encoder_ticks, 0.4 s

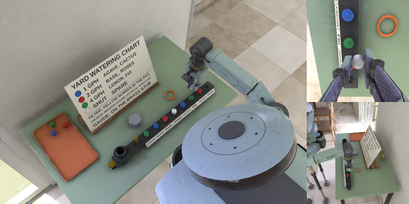R joints 108 105 -72 111 -69 101 -82, 506 -322 115, 0 1 -100, 100 1 0, 20. Torso joints 608. Base. Camera 71 308 1160, 40 -35 -85, -66 -75 0
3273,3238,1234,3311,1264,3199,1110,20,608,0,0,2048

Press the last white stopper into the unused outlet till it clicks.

3303,3251,1173,3205,1233,3175,961,0,607,0,0,2048
